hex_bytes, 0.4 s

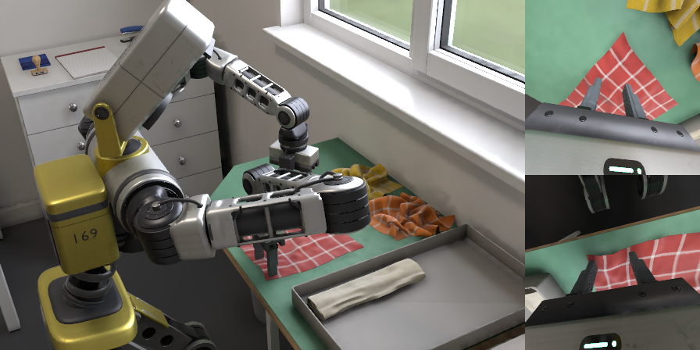R -36 858 1089, 0 100 0, -43 0 90, 58. L 40 803 1297, 0 100 0, 85 0 -52, 38. Base. Camera 875, -3 50 86, 100 5 0

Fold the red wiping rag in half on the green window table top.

7D18EE71380080080089E82F9C384C805803A49A69800800800
